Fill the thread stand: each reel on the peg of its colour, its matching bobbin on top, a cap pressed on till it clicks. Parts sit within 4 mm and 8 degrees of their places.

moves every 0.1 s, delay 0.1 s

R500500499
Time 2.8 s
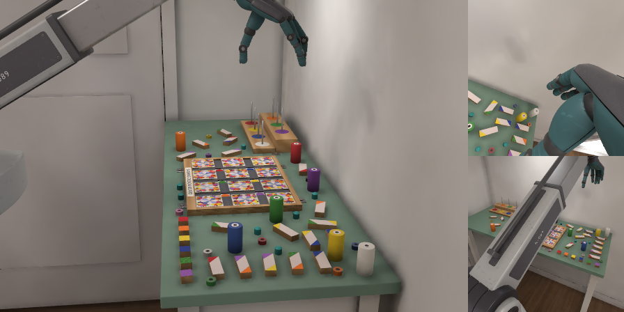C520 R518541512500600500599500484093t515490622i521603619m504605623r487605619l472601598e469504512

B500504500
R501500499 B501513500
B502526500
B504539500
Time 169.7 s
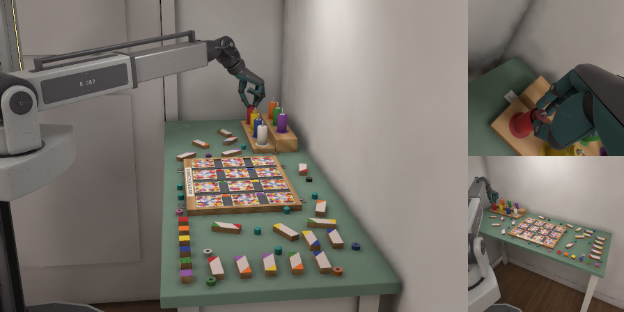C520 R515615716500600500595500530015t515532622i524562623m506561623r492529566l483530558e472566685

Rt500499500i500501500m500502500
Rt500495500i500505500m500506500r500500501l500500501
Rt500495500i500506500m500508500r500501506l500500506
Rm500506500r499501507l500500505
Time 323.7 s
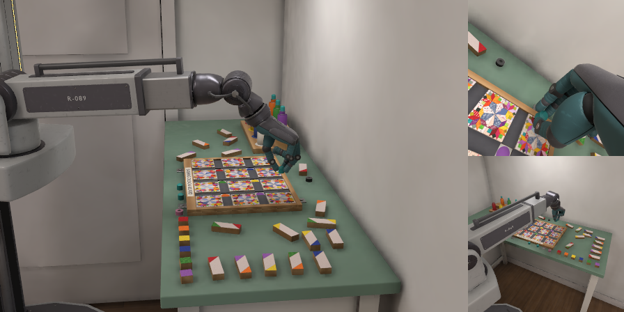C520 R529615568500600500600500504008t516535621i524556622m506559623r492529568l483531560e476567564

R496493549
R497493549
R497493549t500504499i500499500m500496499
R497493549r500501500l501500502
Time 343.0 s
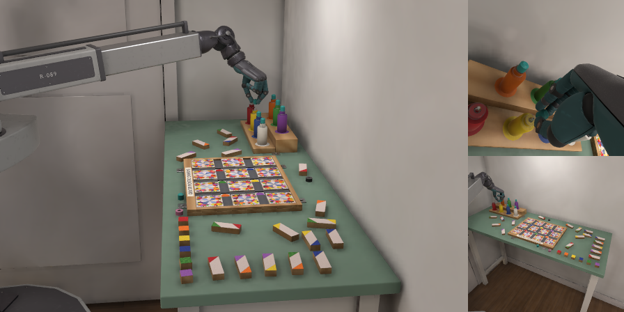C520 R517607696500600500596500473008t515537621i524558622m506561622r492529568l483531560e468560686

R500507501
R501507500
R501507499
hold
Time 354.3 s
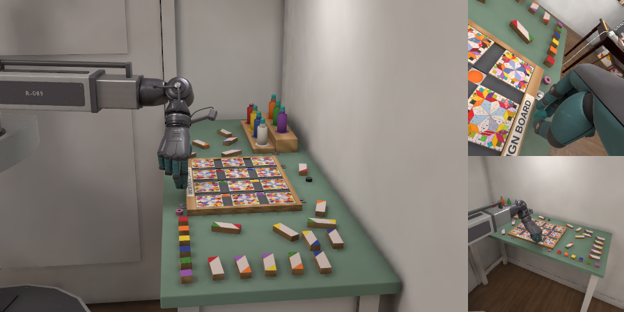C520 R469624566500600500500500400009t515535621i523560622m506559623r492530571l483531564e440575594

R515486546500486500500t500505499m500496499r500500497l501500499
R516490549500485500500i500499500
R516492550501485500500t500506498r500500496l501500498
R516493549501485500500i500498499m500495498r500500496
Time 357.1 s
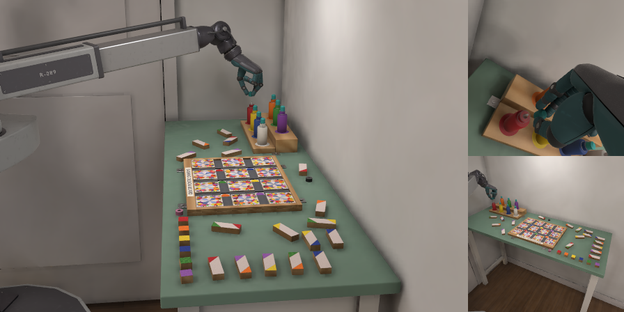C520 R514605715499600499600501497008t516536621i524560622m507558623r492529568l483531560e466557696

Rt499505499m499496498
Rt499504499m499496499r500500499l501500501
R500500498r500500501l501500502
Rl501500503
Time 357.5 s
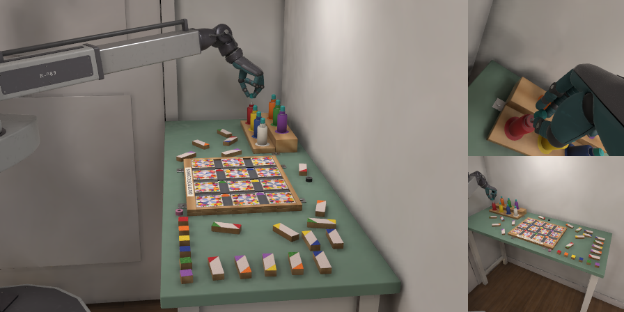C520 R515606716500600500600500498009t515536622i524560622m506558623r492529568l483531560e467559698

Rt500504499
R501501498
R501504497
R501507497
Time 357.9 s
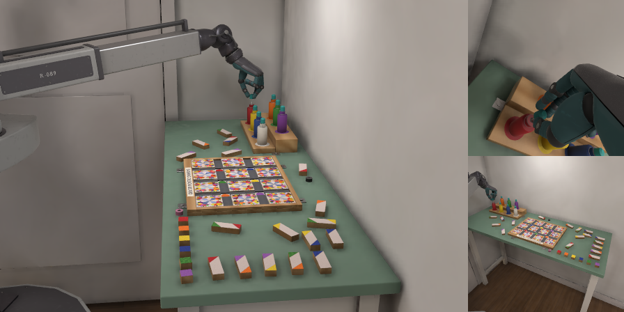C520 R515607716500600500600500498009t515535622i524560622m506558623r492529570l483531562e467559698

R501507498
R500507498
R500507499
R501505499
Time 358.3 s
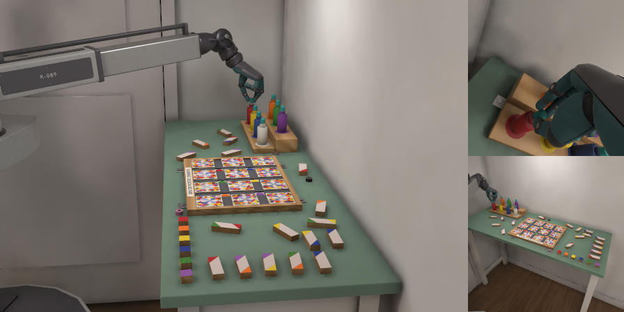C520 R515611716500600500600500498008t515535622i524560622m506558623r492529570l483531562e467563697

hold
R500500499
hold
hold
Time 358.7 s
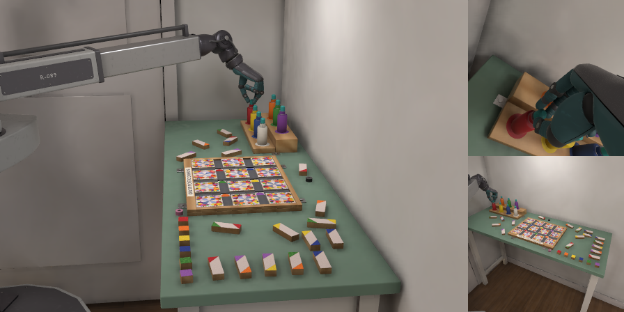C520 R515611716500600500600500498008t516536622i524560622m506557623r492529570l483531562e467563697

Rt500502499i500499500m500499499r500500499l500500501
Rt501500500i500501500m500501500r500500499l499500500
Rt500499500r499500500l501500500
Ri500501500m500501500r499500500l501500500
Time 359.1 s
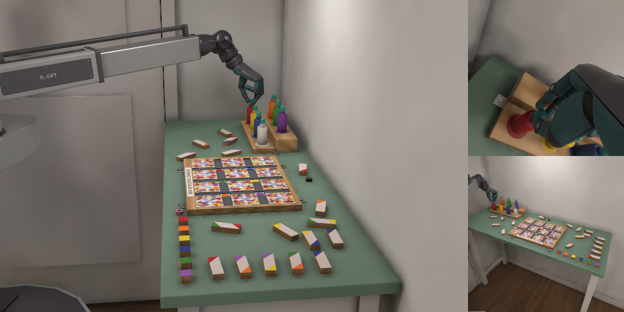C520 R515611716500600500600500498010t516535622i524561622m506558623r492529570l482530562e467563697

Rt499499500i500501500m500501500r500500501l501500500
Rt500498500i500502500m500502500r501500500
Rt500496500i500504500m500505500
Ri500503500m500504500r500500499
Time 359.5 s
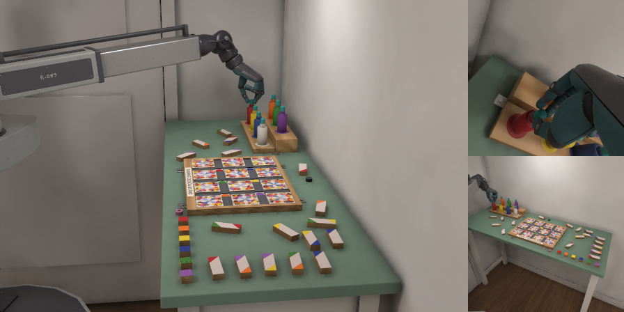C520 R515611716500600500600500498014t516533622i524563622m506560623r492529570l483530562e467563697

Rt500497500i500503500m500506500r499501503l500500502
hold
Ri500501501r499501506l500500502
Rt499499500l500501502
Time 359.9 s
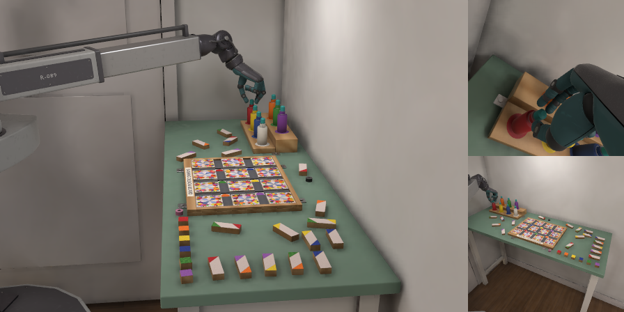C520 R515611716500600500600500498020t516530622i524566622m506565623r492530573l482530563e467563697

Rr500501504l500502507
hold
hold
R500490500t500503500i500495499m501497500
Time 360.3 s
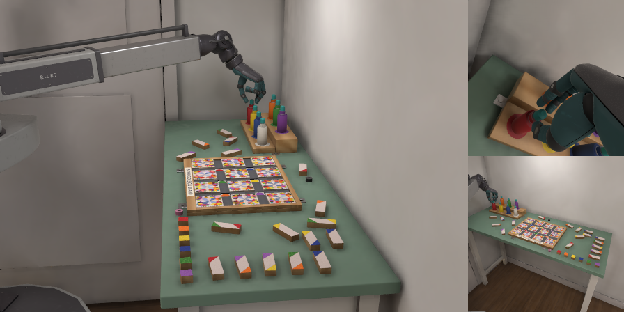C520 R515611716500600500600500498022t515529622i524566623m506566623r491531578l482532569e467563697

R499481500t500505500i500494499m501495500
R499482500
R500489499t500504500m500495500
R501494499t500504500i500499500m500495500
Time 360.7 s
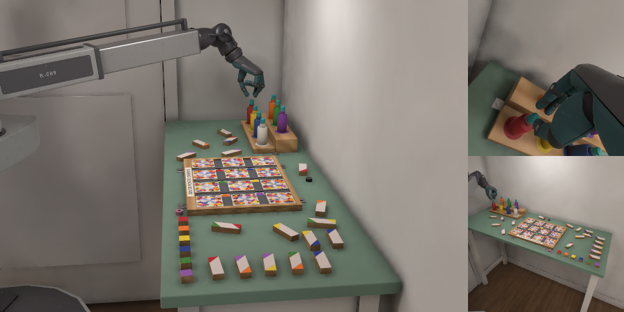C520 R514605716500600500600500498012t515534622i524560622m507561623r492532578l482532570e467558697

Ri500499500m500495500
Rt500503500
Rt500503500i500497499
R500501499t500504499i499497500m499497499
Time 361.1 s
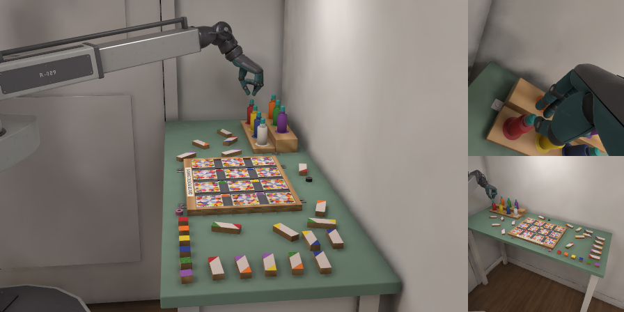C520 R515604716500600500600500498005t515538622i524559622m507556623r492532578l482532570e467557697

R500507499t500500501i500499500m499500500
R501514499t500500501i500501500
R501514499t500499501i500499500
R500511499
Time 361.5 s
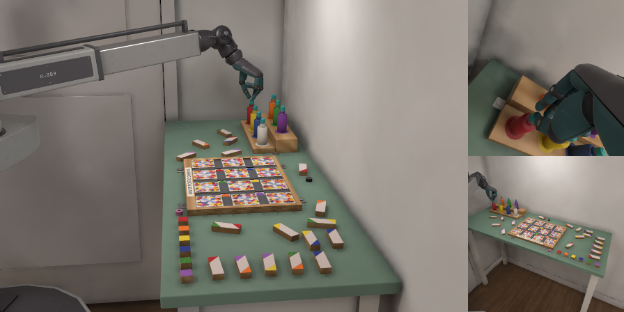C520 R515608716500600500600500498003t515539622i524558622m506556623r492532578l482532570e467560697

R500508499m501500500
R500509499
R501512499500500500500
R501514500
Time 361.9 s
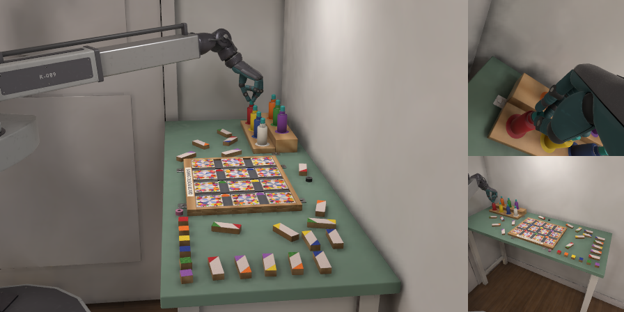C520 R515610716501600500600499498004t515537623i524557622m506556622r492532578l482532570e467563697

Rt500502499m500501501
R500510500t500505498
R499495500t501506498
R499485500t501507498m500499500
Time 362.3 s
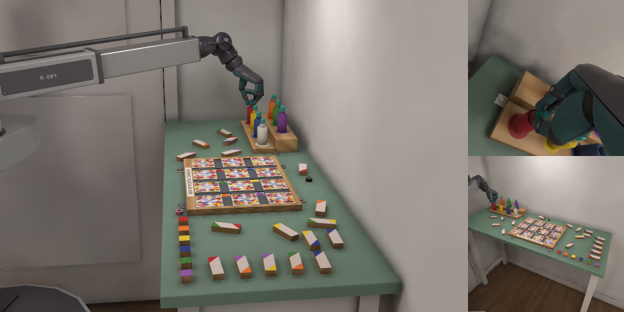C520 R515612716500600500600500498008t514535623i524558622m506558624r492532578l482532570e467565697

R500478500t501507498i500497499m500497499
R500477499t501508497
R500487498t500501500i500499500
Rt500498501i500501501
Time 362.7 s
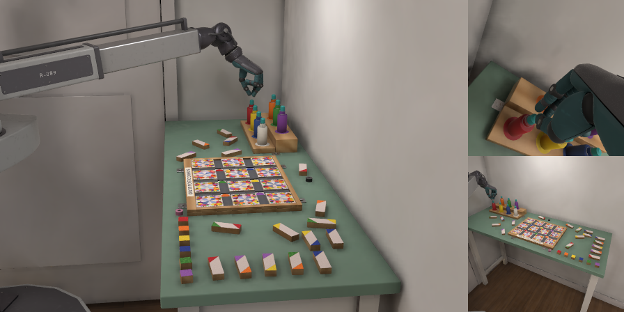C520 R514604716500600500600500498000t515542621i524555621m506556623r492532578l482532570e467557697

hold
hold
R499490499t500497500i500501500m500502500
R496479497t500494500i500505501m500505500
R488473491t500491500i500508501m500509500
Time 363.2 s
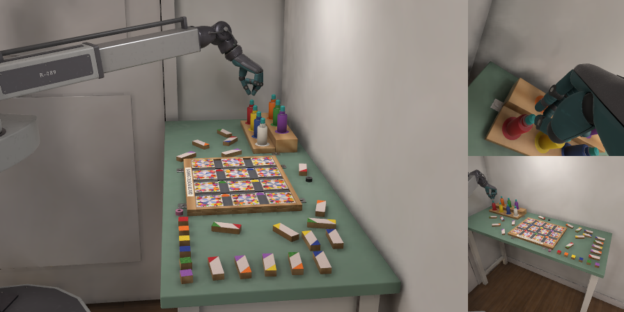C520 R514602716500600500600500498002t515539622i524557622m506556623r492532578l482532570e467556697

R479473485t500489500i500510501m500511500
R470479480t500488500i500511500m500511500
R464488477t500488500i500512500m500511500
R462493475t500489500i500511500m500510500
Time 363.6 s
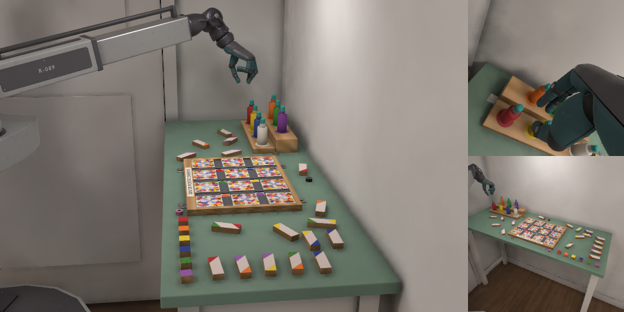C520 R505592710500600500600500498024t515528622i524567623m506567623r492532578l482532570e458547692

R462497474
R462498475
R464497477
R472497481
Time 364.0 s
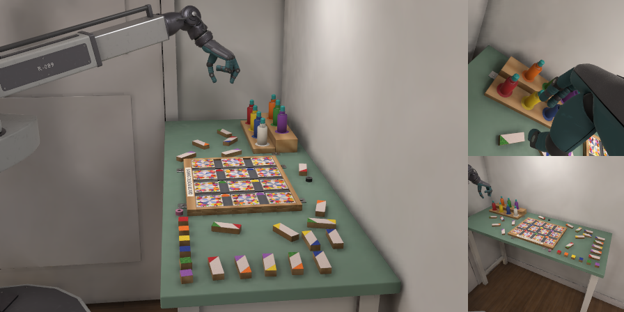C520 R486590698501600500600499498045t515518622i524577623m507577623r492532578l482532570e437545678

R480499486
R490500493
R497500497
hold
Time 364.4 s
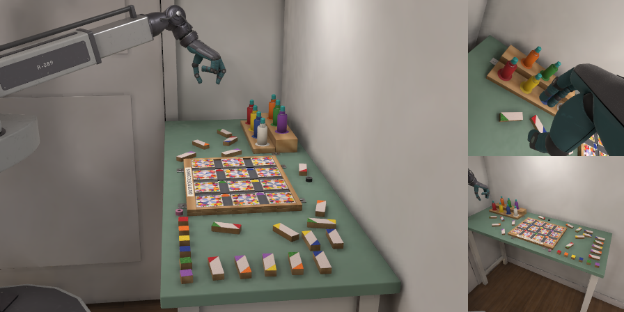C520 R478589694500600500600500498045t515517622i524577623m507577623r492532578l482532570e431545675

hold
hold
hold
hold
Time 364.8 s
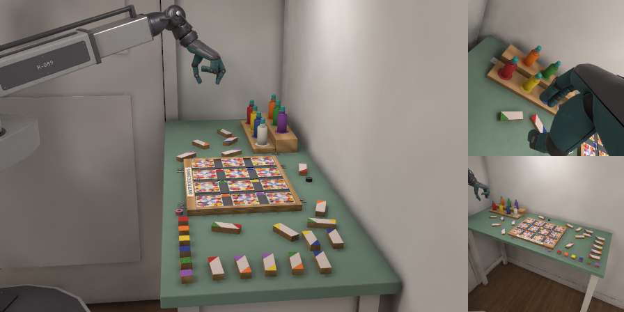C520 R478589694500600500600500498045t515517622i524577623m507577623r492532578l482532570e431545675

hold
hold
hold
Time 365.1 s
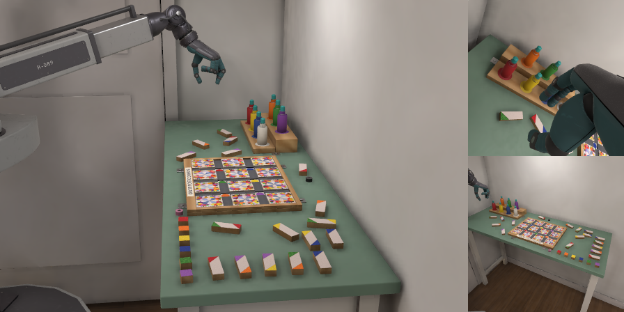C520 R478589694500600500600500498045t515517622i524577623m507577623r492532578l482532570e431545675

hold
hold
hold
hold
hold
hold
hold
hold
hold
hold
hold
hold
hold
hold
hold
hold
hold
hold
hold
hold
hold
hold
hold
hold
hold
hold
hold
hold
hold
hold
hold
hold
hold
hold
hold
hold
R501499499
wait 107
done
